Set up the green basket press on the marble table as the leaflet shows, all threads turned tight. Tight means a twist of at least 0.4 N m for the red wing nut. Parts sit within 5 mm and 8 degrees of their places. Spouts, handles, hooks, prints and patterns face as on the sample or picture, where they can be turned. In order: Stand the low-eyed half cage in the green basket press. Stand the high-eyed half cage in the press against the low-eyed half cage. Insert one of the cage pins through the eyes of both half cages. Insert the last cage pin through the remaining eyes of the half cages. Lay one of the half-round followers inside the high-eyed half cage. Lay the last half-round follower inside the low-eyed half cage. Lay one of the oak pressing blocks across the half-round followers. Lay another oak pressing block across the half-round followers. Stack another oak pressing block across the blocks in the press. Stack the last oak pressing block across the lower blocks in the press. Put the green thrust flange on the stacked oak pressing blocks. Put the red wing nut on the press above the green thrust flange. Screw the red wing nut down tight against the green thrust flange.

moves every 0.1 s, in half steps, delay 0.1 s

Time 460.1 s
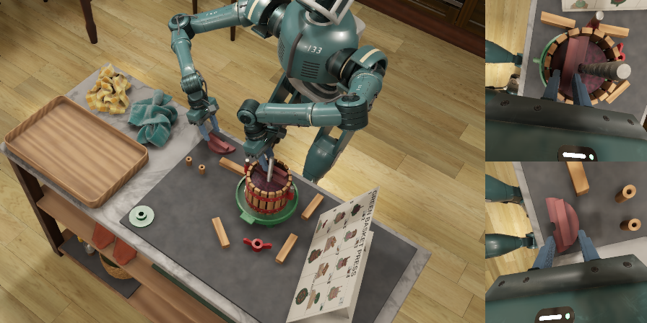C552 R487880566532591475439500421043e456832654 L535849512534592479443502418023e584774505

R503518497 L498484501
R502506499500500500460 L498470501
R500500500500500500460 L498468501
R500498500500500500463 L498474501
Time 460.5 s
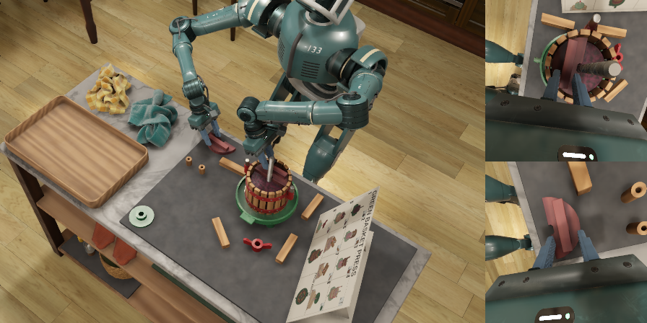C552 R488884566532591475439500421033e456833654 L534844513533592479443502418023e585772506

L500484500
hold
hold
hold
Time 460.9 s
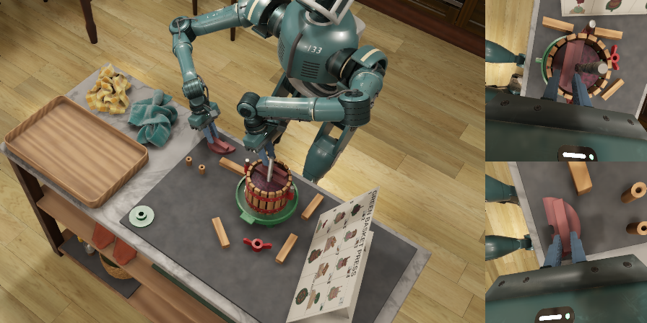C552 R488883566532591475439500421016e456833654 L534842513534592479443502418023e585771506

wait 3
R500478500 L505498505500506500528
R502454499 L511494510500514500500
R503428497 L518492514501524502500
R503408495 L523492519501532502500
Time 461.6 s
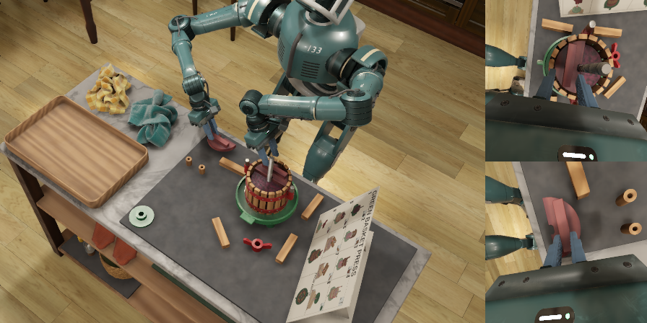C552 R488877566532591475439500421016e456831653 L536841514532592476437502422042e586771506

R504394493499498498500 L526490520502536501500
R503392489 L526490522502536501500
R504396476500498500500 L526490522502536501500
R504402462 L528490522502536501500
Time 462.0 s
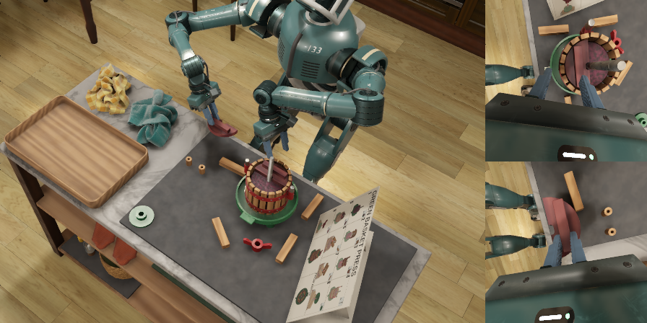C552 R489851562532591475439500420016e453820646 L542839519521593469416501446051e595769504

R504418437 L527490518502538501500
R503436417500498500500 L527490516502538499500
R503462402 L525492510502536499500
R505482393 L526490504502536501500e548502496
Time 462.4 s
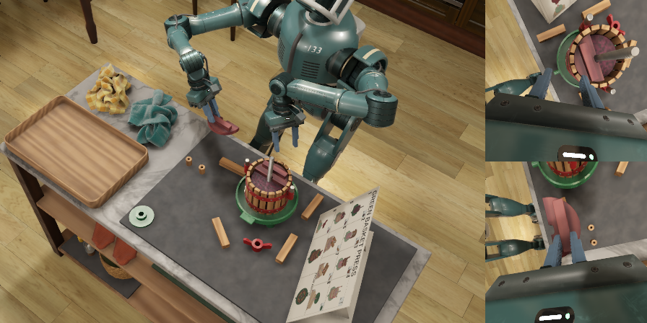C552 R490837545533591476440501420016e456813627 L548836523511593466404501472051e604769503

R513492391498500501500 L526490495502536501500e555504496
R524494393 L526490489502536499500
R537496395498500501500 L525492483504536499500
R551498402 L525490477502538499500
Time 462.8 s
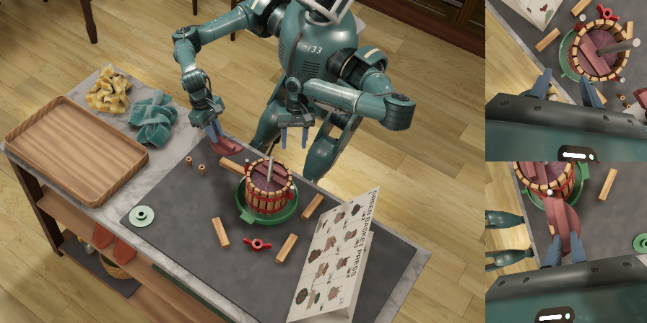C552 R494835525533591476441501419016e463809611 L553835521502594466400500496051e613770502

R563496409498500501500 L524490475502538499500
R568496414498498501500 L524490475502536499500
R571498417 L524490473502536499500
R573502423 L526490473502536499500
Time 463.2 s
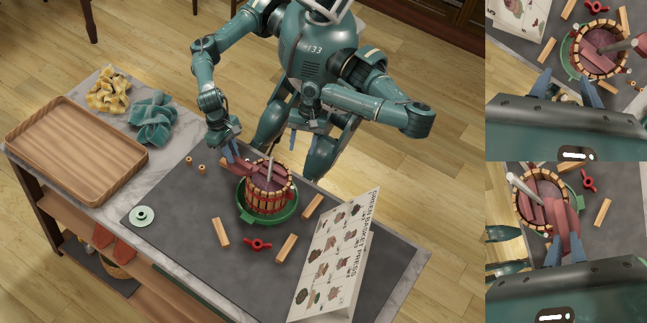C552 R510834503534591477442501419016e485802588 L559832515491595469404500528051e632779502

R564518444 L523492477501534498500
R551530466 L520494480501528498500
R531530494 L513494486502520499500
R520522513 L508496492500514500500
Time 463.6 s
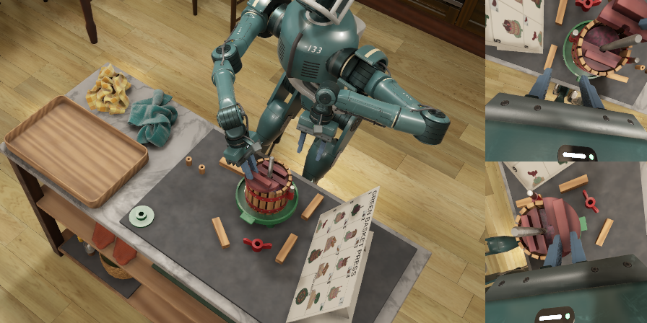C552 R521838495533591477442500419016e497801582 L563831511485595473412500547051e641785504

R510510514 L503498497
hold
R500500500500498500500
hold
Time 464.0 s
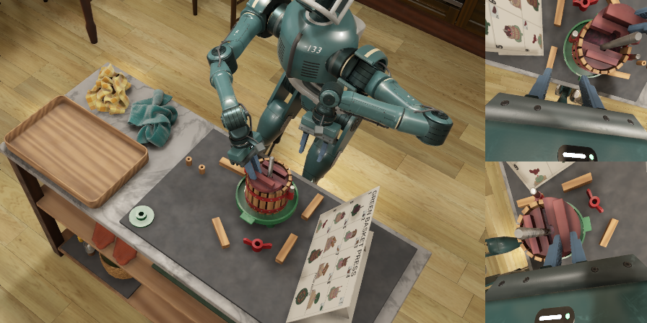C552 R523840497533591476442500418016e494804583 L564831510484595473414500551051e644787504

L500500500
R501498502
R506502509
R510506516
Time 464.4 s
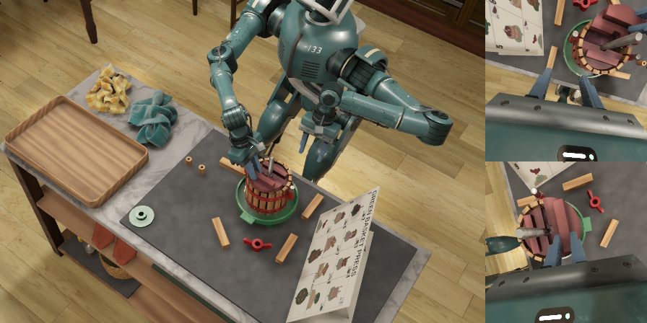C552 R523840498533591476442500418016e493804584 L564831510484595473414500551051e644787504

R513512517
R510514514
R506518507
R501520502
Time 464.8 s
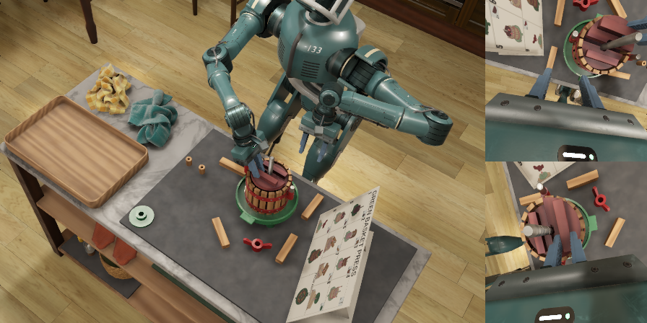C552 R526844501533591476442500418016e490807586 L564831510484595473414500551051e644787504

R501524502
R500524500
R500520500498500501500
R500516500
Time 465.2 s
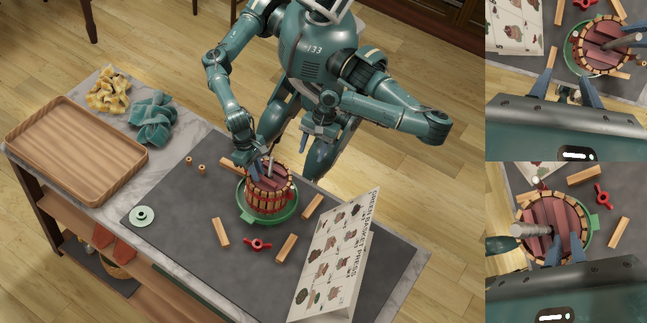C552 R526849501533591476442499418016e489810586 L564831510484595473414500551051e644787504

hold
hold
R500502500500500500510
R500502500500500500507
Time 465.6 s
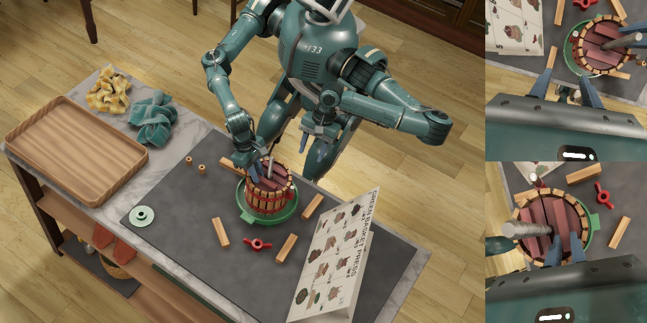C552 R526850501533591476442499418017e489811586 L564831510484595473414500551051e644787504

hold
hold
R500496500
R501480502
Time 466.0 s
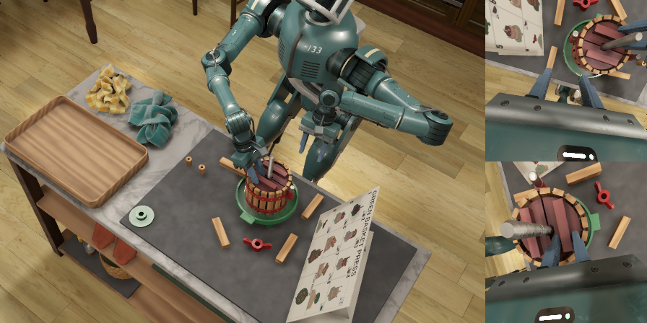C552 R526850501533591476442499418023e489811586 L564831510484595473414500551051e644787504

R497460505500500500528
R487450520500502500500
R473452538501504502500
R456468563502504501500
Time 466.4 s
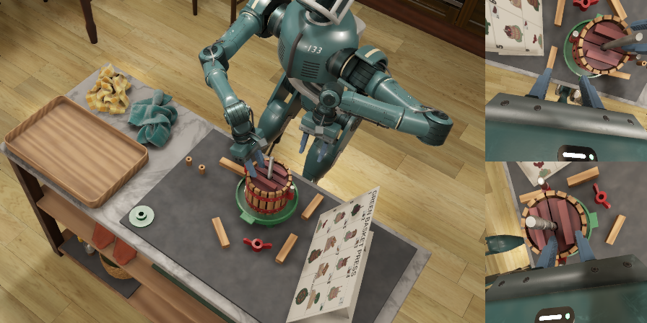C552 R522840505532592475441499419043e484806589 L564831510484595473414500551051e644787504

R446484580502506499500
R443494589502506499500
R441498590502506501500
R441502590502506501500
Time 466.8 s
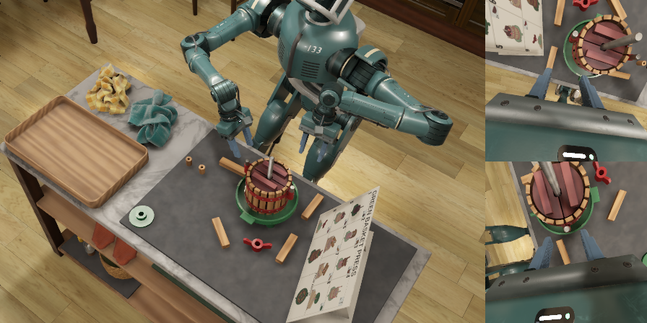C552 R512838521530592475438499422051e471808601 L564831510484595473414500551051e644787504

R441502590502506501500
R441502590502506501500
R443502591502506499500
R441504592504506499500
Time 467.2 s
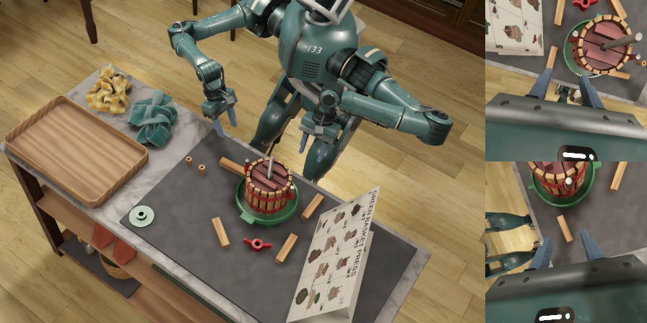C552 R497838544528592474433499425051e457811625 L564831510484595473414500551051e644787504

R441506590504506501500
R442516585502506501500
R445532583502506501500
R453554572502508501500
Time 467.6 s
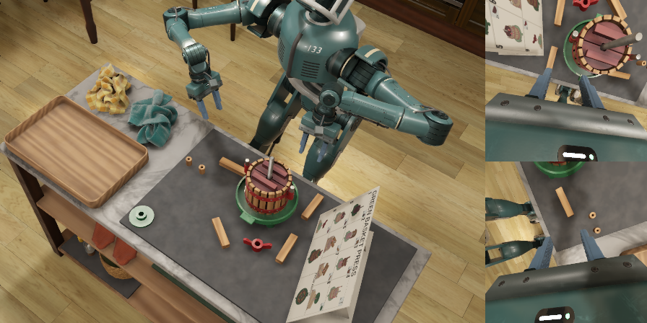C552 R486840561526593474430499428051e452812641 L564831510484595473414500551051e644787504

R461574558502508501500
R473590538502506501500
R483598523502506501500
R491592513502506501500
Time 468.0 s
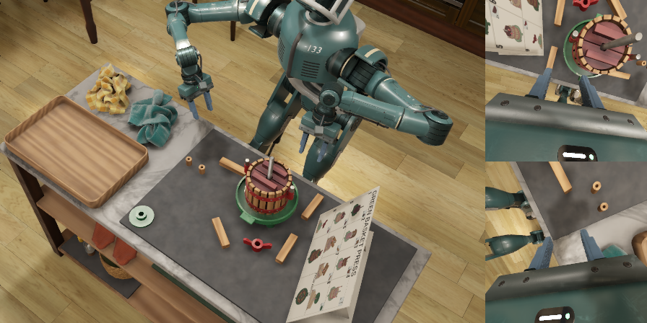C552 R478860572523594474426500433051e453820660 L564831510484595473414500551051e644787504

R494578508502504499500
R495558505502504499500
R497538503
R499520502
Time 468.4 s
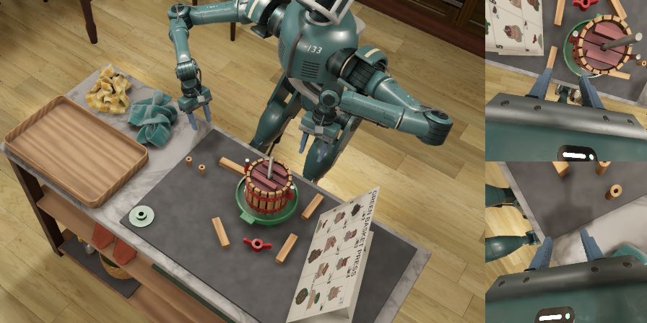C552 R477873573523594474424501435051e454825662 L564831510484595473414500551051e644787504

hold
hold
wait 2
B500500501
B500500510
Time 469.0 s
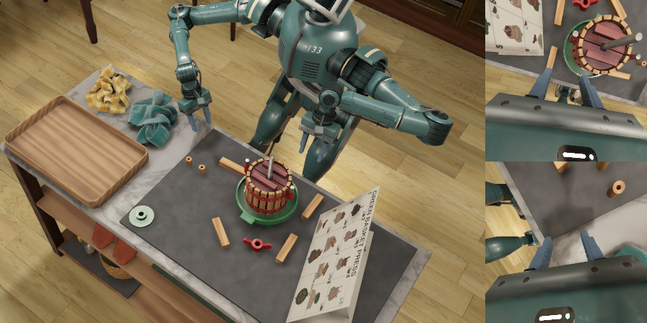C552 R477875574523594474424500435051e455825662 L564831510484595473414500551051e644787504

B500500525
B500500542
B499500555
B499500562
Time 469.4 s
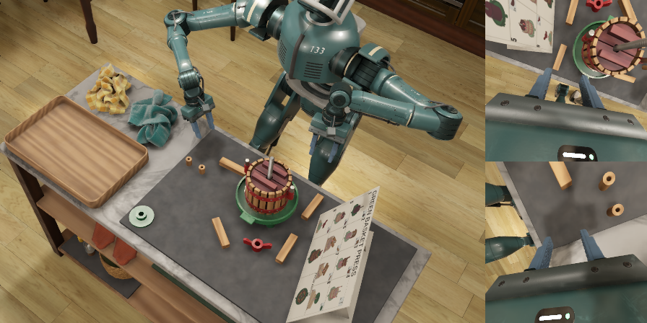C552 R482875564525594476431500428051e452825653 L575831510487595472409500542051e652787509

B500500564
B501500560
B500500551
R500500500 B500500537
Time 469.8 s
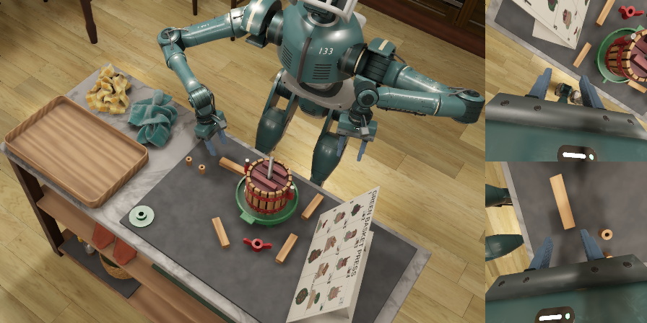C552 R496875546529594482447501415051e448825624 L598831511493595470403500523051e676787529

B500500520
hold
hold
hold
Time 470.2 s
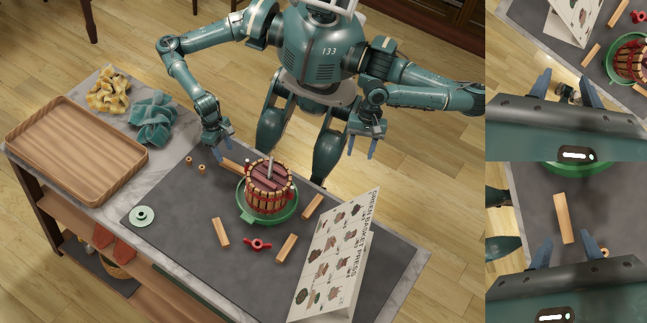C552 R498875543530594483450501413051e448825619 L601831512494595469402500519051e679787533

hold
hold
R504520499
R505538497
R507544496
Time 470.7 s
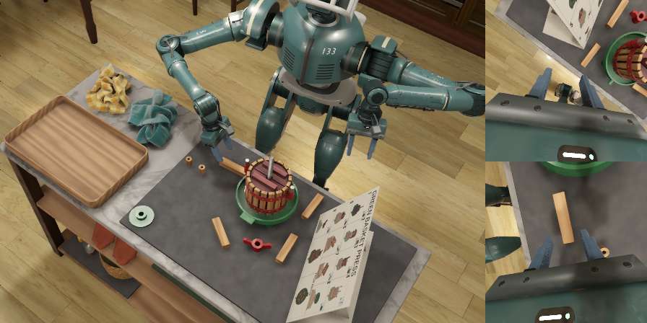C552 R499876543530594483450500413051e448826619 L601831512494595469402500519051e679787533

R509540496
R509536496
R507530494
R503518497
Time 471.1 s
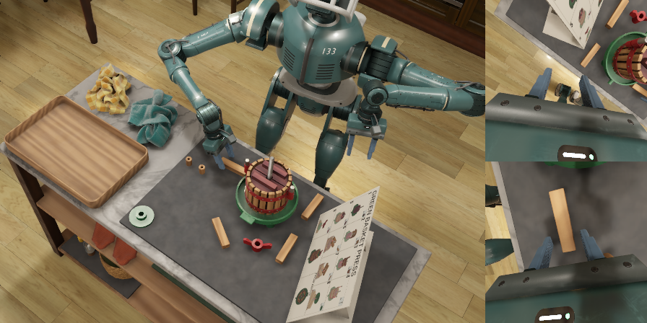C552 R501886542530594483450501413051e450831618 L601831512494595469402500519051e679787533

hold
hold
R500498500498500501460
R500498500500500500460
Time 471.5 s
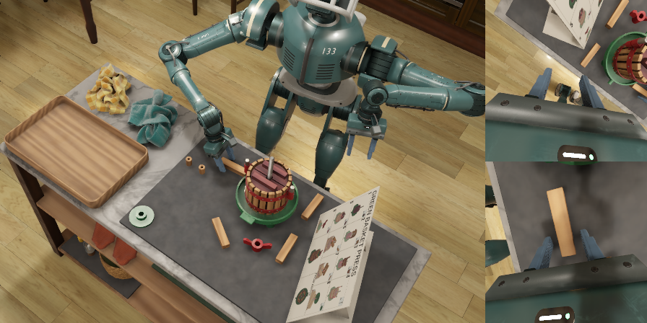C552 R501887542530594483450500413047e450831618 L601831512494595469402500519051e679787533

R500500500500500500460
R500500500500500500462
hold
hold
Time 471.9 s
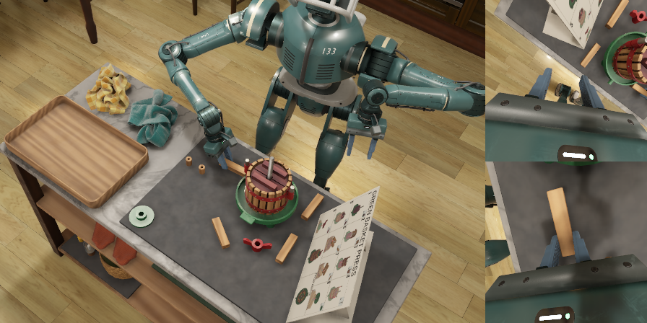C552 R501887542530594483450500413024e450831618 L601831512494595469402500519051e679787533

hold
hold
R500482500500502500500 L487498489
R500460500500506500500 L472496472
R499448498500516500500 L455496454
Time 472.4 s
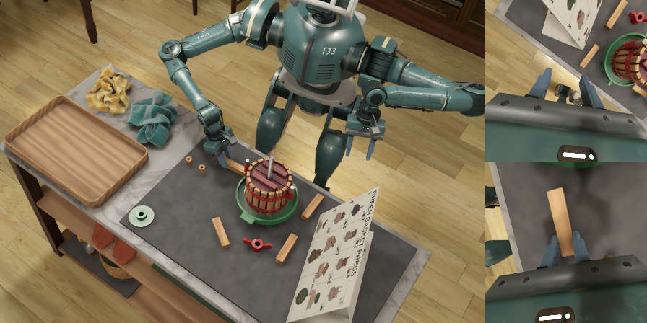C552 R501883542529594482448500415024e449829618 L599830509494595469402500519051e676785530

R499442498500526500500 L442498443
R499438496500532500500 L431498435
R499436496500534500500 L428496432e426472463
R501434496500536500500 L426496430500502500500e425472468
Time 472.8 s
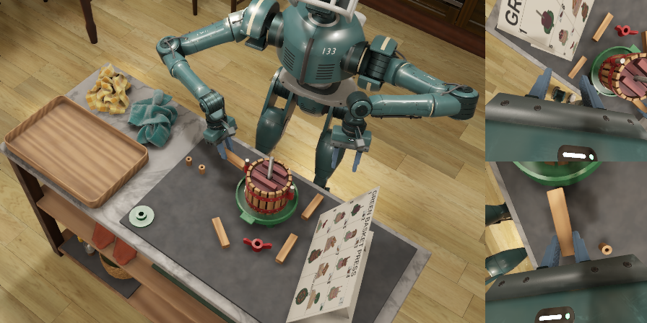C552 R501870541524594476430500429024e448825618 L584829495494595470402500519051e661779522

R501432496500536500500 L426496430500504500500
R499434498502536499500 L428496430502506499500
R499436498502536499500 L428500430502506501500
R501436496500536500500 L428508432502510501500
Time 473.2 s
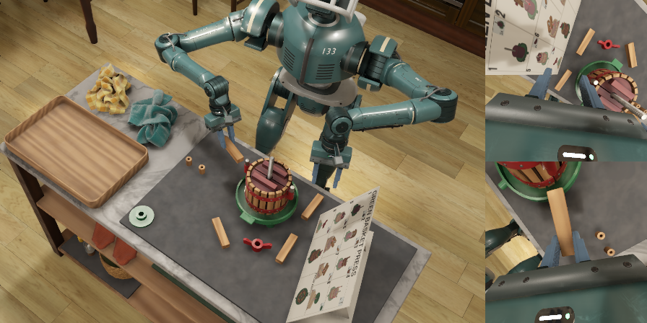C552 R501855540516594471413500451024e448820615 L569829479493596472403500523051e644777515

R505438495500536500500 L432524437504512499500
R508446490500536500500 L445550448506514498500
R512454484500536500500 L459576461508518498500
R520462480500536500500 L475592476508518498500
